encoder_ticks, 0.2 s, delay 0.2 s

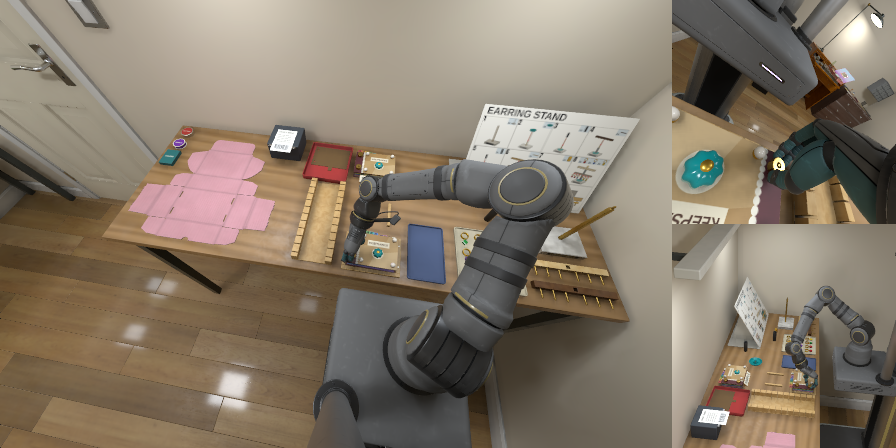R joints 28 53 57 115 -17 59 -117, 294 167 41, 0 0 -100, -92 40 0, 13, tips 11 25 104, 18 51 106, 4 51 105. Torso joints 553. Base. Head 9 60. Camera 5 170 708, 50 8 -86, 16 -99 0
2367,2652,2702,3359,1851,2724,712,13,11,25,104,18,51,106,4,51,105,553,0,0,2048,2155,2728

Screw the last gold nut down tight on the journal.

2394,2638,2703,3382,1877,2679,748,0,19,46,96,17,36,100,4,44,102,553,0,0,2048,2155,2727
